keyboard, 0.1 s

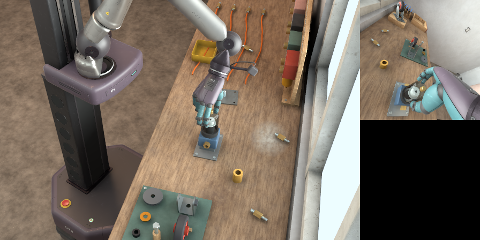R 104 1039 1049, 1 100 -1, -56 0 -83, 56, tips 15 11 125, 24 82 125, 6 82 126, -10 40 66, -22 39 60. Base. Camera 1179, 1 71 70, 100 -1 0

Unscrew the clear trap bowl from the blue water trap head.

> a1 e12
